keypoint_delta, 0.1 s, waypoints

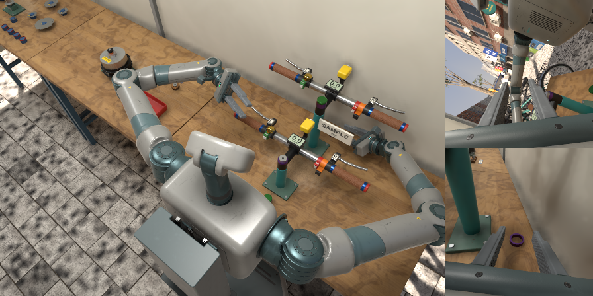R 397 1220 906, -52 42 74, 82 0 57, 55. L -6 942 818, 46 -2 -89, -44 86 -25, 40. Base. Camera 1279, -8 82 57, 100 9 0

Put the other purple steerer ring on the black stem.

R486536520 L501500500499500499499500499 B500500500
